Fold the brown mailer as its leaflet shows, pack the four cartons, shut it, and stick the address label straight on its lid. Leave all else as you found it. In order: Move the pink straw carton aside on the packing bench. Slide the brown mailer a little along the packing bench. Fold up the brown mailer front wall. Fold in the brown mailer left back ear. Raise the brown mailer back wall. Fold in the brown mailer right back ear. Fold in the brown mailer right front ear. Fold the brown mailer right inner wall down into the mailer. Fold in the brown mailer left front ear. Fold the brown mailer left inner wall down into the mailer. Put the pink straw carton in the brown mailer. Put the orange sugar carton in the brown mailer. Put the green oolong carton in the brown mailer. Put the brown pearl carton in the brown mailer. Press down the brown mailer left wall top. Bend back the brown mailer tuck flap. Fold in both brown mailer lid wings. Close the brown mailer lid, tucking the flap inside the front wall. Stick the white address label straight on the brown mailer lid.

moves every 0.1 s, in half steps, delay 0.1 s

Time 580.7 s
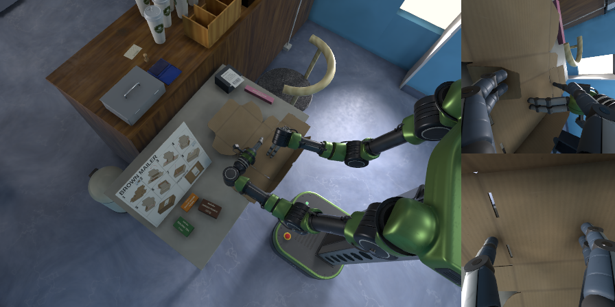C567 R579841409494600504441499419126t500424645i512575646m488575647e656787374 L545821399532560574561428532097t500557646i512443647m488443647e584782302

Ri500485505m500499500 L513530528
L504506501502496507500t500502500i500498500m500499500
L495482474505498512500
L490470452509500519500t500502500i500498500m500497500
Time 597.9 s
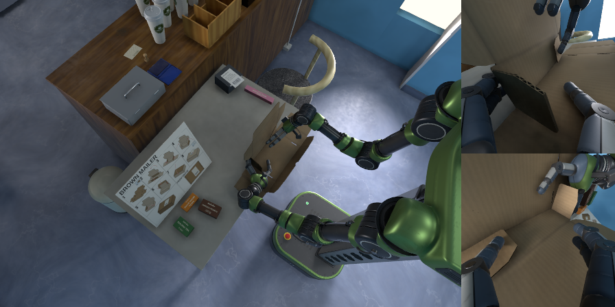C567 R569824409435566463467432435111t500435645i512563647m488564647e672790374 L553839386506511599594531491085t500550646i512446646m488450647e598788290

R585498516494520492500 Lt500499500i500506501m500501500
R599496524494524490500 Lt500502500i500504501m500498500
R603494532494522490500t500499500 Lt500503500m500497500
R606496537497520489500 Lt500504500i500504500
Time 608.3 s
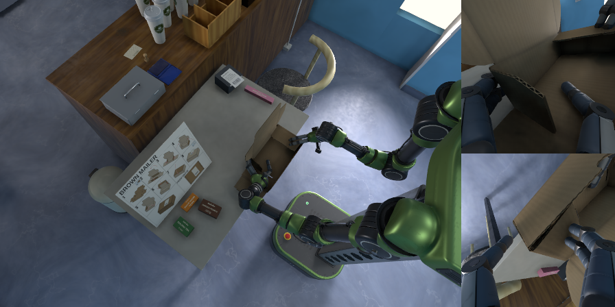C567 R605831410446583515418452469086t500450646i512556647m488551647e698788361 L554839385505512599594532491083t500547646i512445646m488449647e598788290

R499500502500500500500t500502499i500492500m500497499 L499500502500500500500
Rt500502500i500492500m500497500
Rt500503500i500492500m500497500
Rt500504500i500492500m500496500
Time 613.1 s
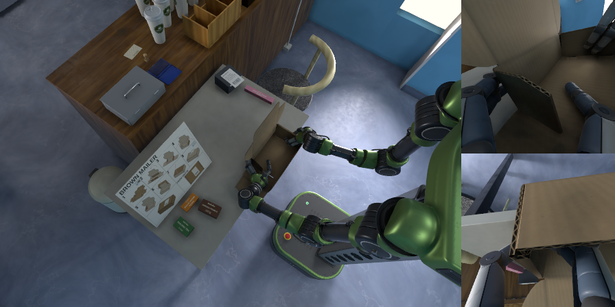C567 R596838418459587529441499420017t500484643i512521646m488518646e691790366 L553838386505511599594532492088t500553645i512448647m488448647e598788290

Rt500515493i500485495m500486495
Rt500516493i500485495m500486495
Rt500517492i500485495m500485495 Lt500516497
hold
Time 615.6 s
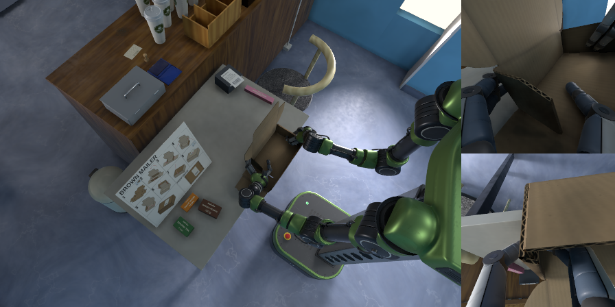C567 R596838419459587529440499420003t500490642i512510644m488510644e691790366 L553838386503519598595530492093t500555646i512446647m488446647e601789289

L499478456448484478500i500499500
L495466443452482471500t500499501i500501500m500501500
Rt500525485i500484493m500478489 L509448436467482477500t500488504
L530434442484484492500t500486504i500500499
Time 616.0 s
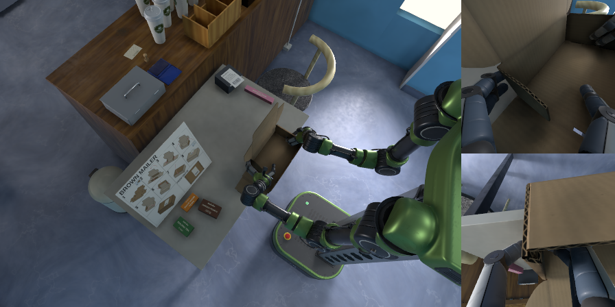C567 R596838418459587528441499419003t500491642i512511644m488511644e691790366 L553835379499547588599514494115t500576641i512443647m488443647e607790284

L545430464503494513500t500490502i500499500m500501500
Rt500523487i500485494m500480491 L544434491517506531500t500493501i500499500
Rt500517491i500490496m500484493 L535444518525516546500t500494500
Rt500516492i500491497m500485494 L528452534530524558500t500499500i500502500
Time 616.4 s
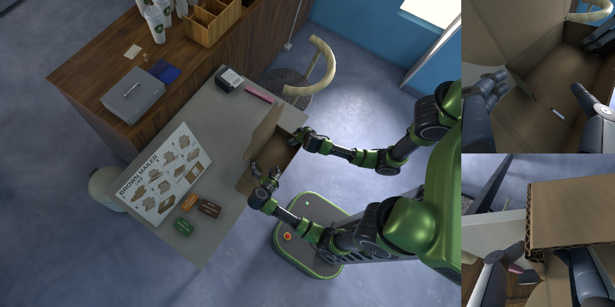C567 R596838418459587528441498419003t500491642i512511644m488511645e691790366 L558824372493551586599517498101t500562645i512443646m488444647e618791278

L526456544533526563500t500494501i500507500m500506500
Rm500485493 L527456546532528565500t500498500i500502500m500501500
Rt500517491i500489496m500484493 L530462558532526560500t500493501i500504501m500504501
L535466571530524558500t500499500i500498500m500498500
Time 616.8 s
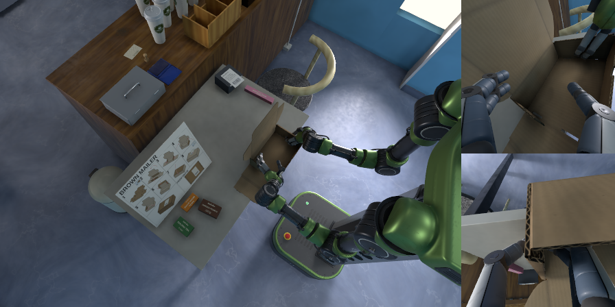C567 R596838419459587528441498419003t500491642i512512645m488511645e691790366 L563816379492531595586551491092t500557646i512447646m488447647e621790275

L539474587531522556500
L543478596531520554500
L544482601529520553500
L545482603530520551500
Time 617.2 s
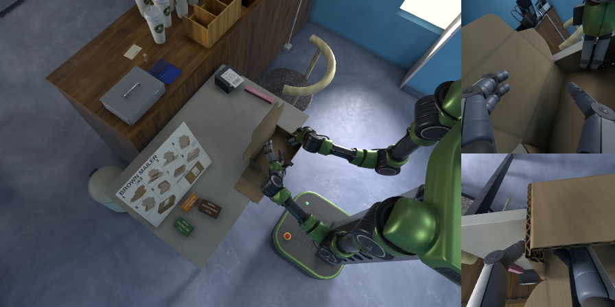C567 R596838418459587528441498419003t500491642i512511645m488511645e691790366 L569810393498511599562578493092t500555646i512446647m488446647e619790276

L544482605528522551500
L543486604526526550500
L543496604521536547500
L542506598514546541500
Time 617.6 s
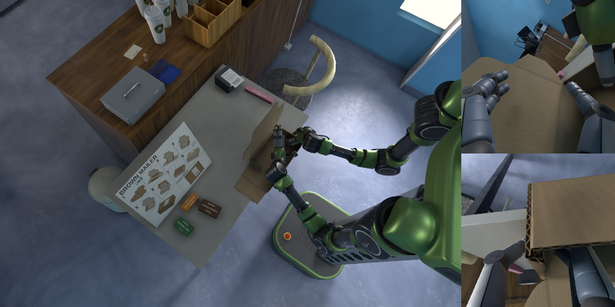C567 R596838418459587528441498419003t500491642i512512645m488511645e691790366 L577807411510495599535594501093t500555646i512445647m488446647e613790284

L530508568507538529500
L516504533t500501500
hold
hold
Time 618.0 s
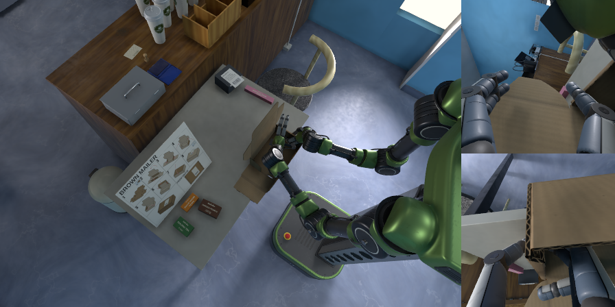C567 R596838419459587528441498419003t500491642i512512645m488511645e691790366 L583808424533492594517599502093t500555646i512445646m488446647e606788297

hold
hold
hold
hold
L501500498
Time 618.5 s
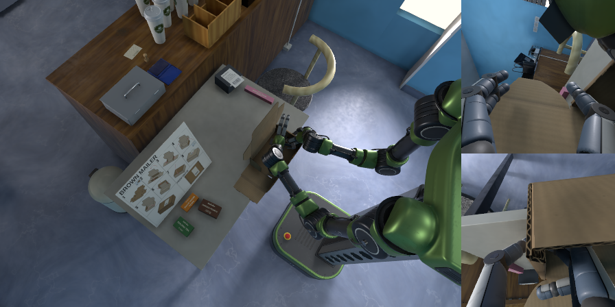C567 R596838418459587528441498419003t500491642i512512645m488511645e691790366 L583808424533493594516599502093t500556646i512445646m488446647e605788297

hold
Rt500517492i500490496m500483492
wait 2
Rt500513494i500493498m500486494 L499512498497508503500
Rt500511496i500495499m500488495 L497526497495514505500
Rt500509496i500496499m500489495 L495530497
Rt500508497i500497499m500490496 L497530497497506503500
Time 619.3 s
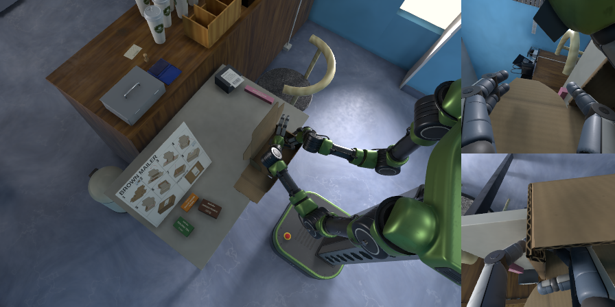C567 R596838418459587529441498419004t500490643i512512645m488512645e691790366 L583810424537494593515599500092t500555646i512445647m488446647e604788299

Rt500507497m500491496 L499530498t500505499
Ri500498499 L501530498t500510498
Rt500506498m500492497 L500524500t500515498
Rt500507497i500497499m500491496 L498520499t500520498
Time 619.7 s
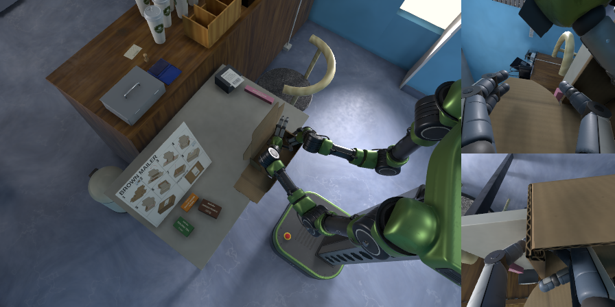C567 R596838418459587529441499419005t500490643i512513645m488512645e691790366 L583813424539495592515599499080t500542646i512445646m488446647e603787300

Rt500509497i500496499m500489496 Lt500525497
Rt500510495i500495498m500488495 Lt500529496
Rm500489495 Lt500532496
Rt500511495i500494498m500488494 Lt500534494
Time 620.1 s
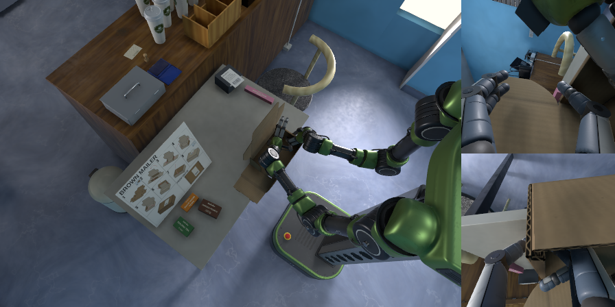C567 R596838418459587529441499420004t500490643i512513646m488512646e691790366 L583814424539495592515599499078t500541646i512445646m488446647e603787300

Rt500510496m500488495 Lt500537493
Lt500538492
Lt500540491
Lt500541490
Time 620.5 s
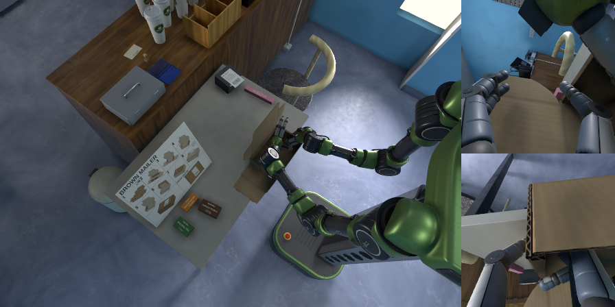C567 R596838418459587529441499420004t500490643i512512646m488512646e691790366 L583813424539495592515599499082t500544646i512445647m488446647e603787300

Lt500542489
Lt500542488
Lt500541488
hold
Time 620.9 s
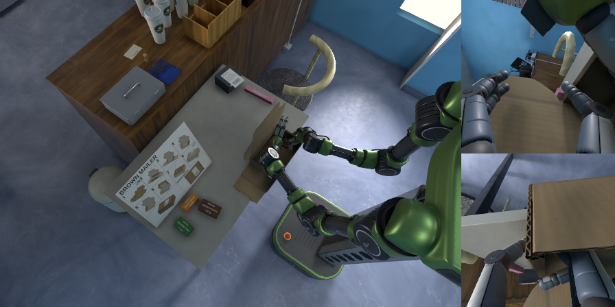C567 R596838418459587529441499420004t500490643i512512646m488512646e691790366 L583812424539495592515599499085t500548647i512445647m488446647e603787301

R499502502
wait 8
Rt500505498i500497499m500494497
Rt500499500i500499500m500499500
Rt500498500i500502500m500501500
Rt500497500i500503500m500503500
Rt500497500i500504500m500504500
Rt500493501i500506500m500506500 L502528499
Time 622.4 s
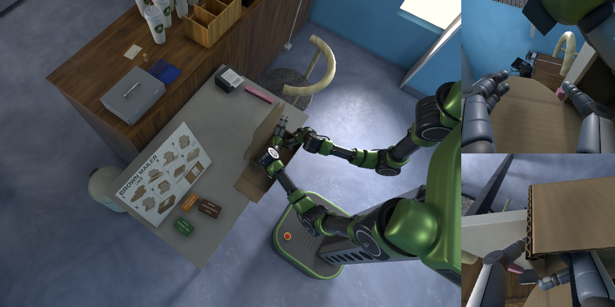C567 R596838418459587529441499420009t500487644i512514646m488514646e691790366 L582812424539494592515599500086t500548646i512445646m488446647e603787301

Rt500493501m500506500
Rt500494501i500504500
Rt500496501m500503501
Rt500497501
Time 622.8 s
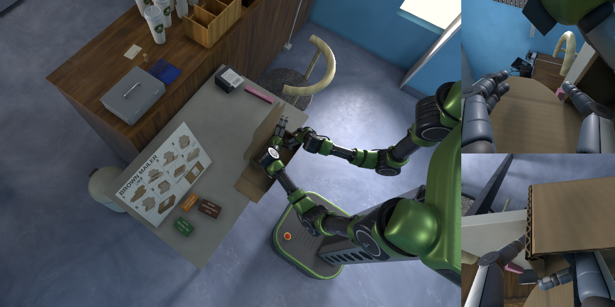C567 R596838418459587529441499420023t500480645i512520646m488520646e691790366 L583812424539494592515599500086t500549646i512445646m488446647e603787301

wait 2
L501508496494498500500t500540488i500499500m500498500
L498474491488492497500
R497502503499500498500t500497500i500503501m500502500 L494458467489484489500
R496498499496498493500 L487466430492478477500
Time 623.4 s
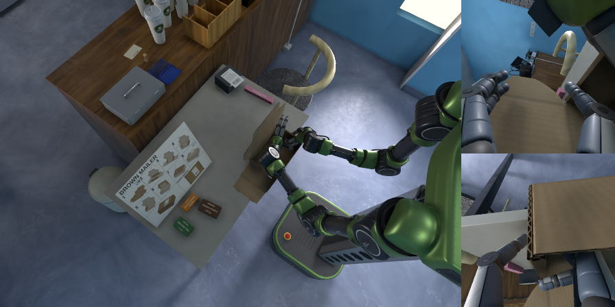C567 R596838418459587529441499420025t500478645i512520646m488521647e691790366 L582810424538496593515599498095t500557646i512445647m488445647e603787300

R495496495493498488500t500495500i500506500m500505500 L482482398499472467500t500520491
R494496490492496483500i500504500 L479484385504468462500t500491504
R491498494490496483500t500494500i500506500m500506500 L478490380504468460500t500476508
R491500495490496483500t500496500 L477492384505468458500t500475508
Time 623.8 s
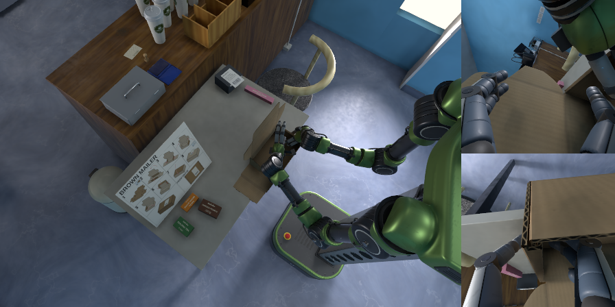C567 R595838418464590525442499419034t500474645i512525647m488525647e688790367 L579806410522494597532595499122t500583637i512445647m488444647e611790286

R492500498490496483500t500494500i500506500m500506500 L478498387509468459500t500482504
R492500498490496483500 L484504388513466460500
R492500498490496483500t500495500i500506500m500505500 L493516386519466461500
R493500496490498483500i500504500 L503528387526466464500
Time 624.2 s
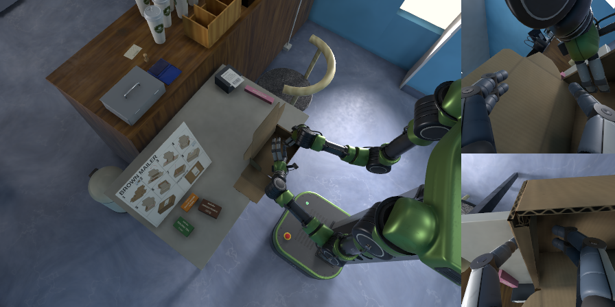C567 R593838418473594519444500417046t500468646i512531647m488531647e681791368 L574805391501487599553584510097t500558645i512445647m488444647e624790271

R493500496492498483500t500495500i500505500m500505500 L511540389532464465500
R493502496492498483500i500504500 L514546392536464466500
R492502498490496483500t500494500i500506500m500506500 L516548394536464466500
R490500497490496483500 L517550397534466466500
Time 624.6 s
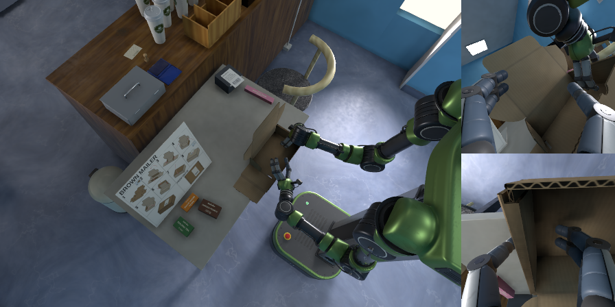C567 R592838417483598513445502416055t500463646i512536647m488536647e675790370 L574810371476473593565567535096t500557645i512445647m488444647e638786260

R492500498490496483500t500494500i500506500m500506500 L525560407529472468500
R492500498492496483500 L534576426522482471500
R493502496490496483500t500495500i500505500m500506500 L542590443515492475500
R493500496490496483500t500496500i500504500 L546596452512498476500
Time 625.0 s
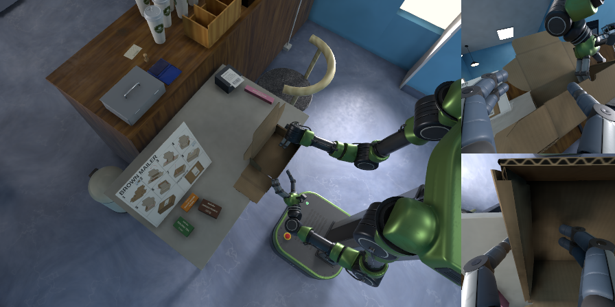C567 R591839416492599507447502415067t500457646i512542647m488541647e668790373 L578820355455465582569545557095t500557645i512445647m488444647e646783255

R493504496491498485500t500496500i500504500m500505500 L537580462510500480500
R494510498493498488500 L523548477
R496518499496498493500 L511518490
R501528498
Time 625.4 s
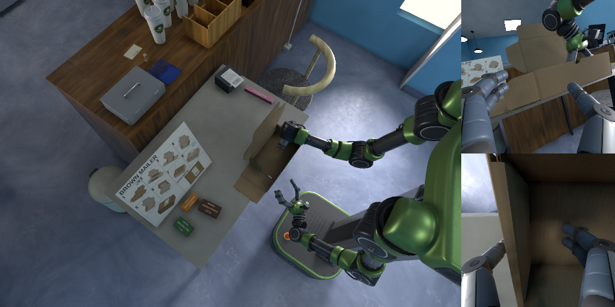C567 R590839416502600502449502414076t500453646i512546647m488546647e662789374 L584834348450466579573533560095t500557645i512445647m488444647e644784256

R501528498
Ri500501500
hold
hold
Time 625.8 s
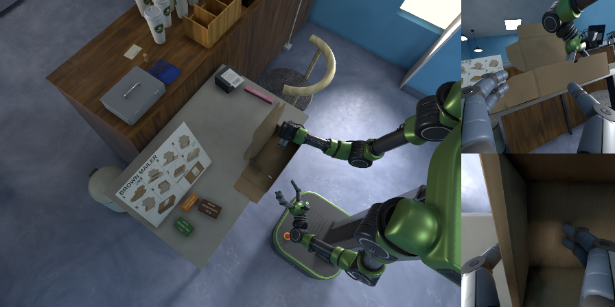C567 R589841416501600499450500414076t500452646i512545646m488545646e661788375 L585835347450466579573533560095t500557645i512445647m488444647e643784256

Ri500503501
Rm500503502
hold
Ri500504502
Rm500504502 L497500503
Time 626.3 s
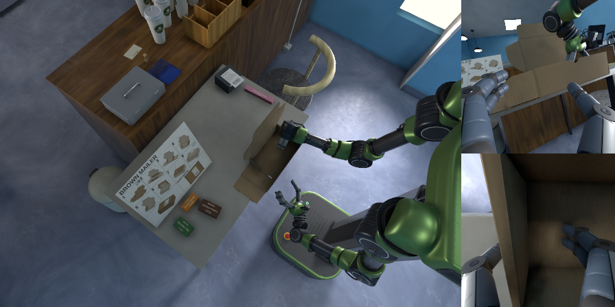C567 R589841416500600498450499413076t500452646i512545646m488546646e661789375 L585835347450466580573533560095t500557645i512445647m488444647e643784256

hold
R502524499i500505501
R502524499506502493500i500505501m500505502
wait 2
Ri500506501 L483510518493510481500
Rm500505502 L468516535487520463500
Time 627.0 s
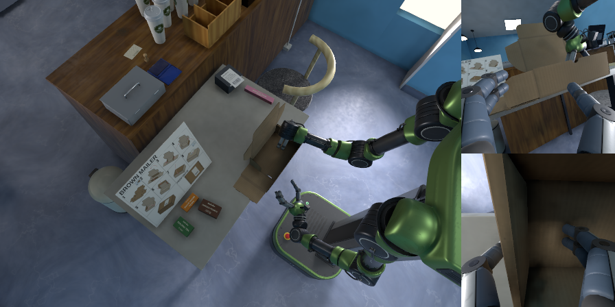C567 R589841416501600498450499414076t500452646i512546646m488546646e661788375 L584835348450466580573533560095t500557645i512445647m488444647e643784256

L450512547487532455500
L445502552490542460500
Ri500506501m500505502 L452492557488550468500
L467490564486556474500
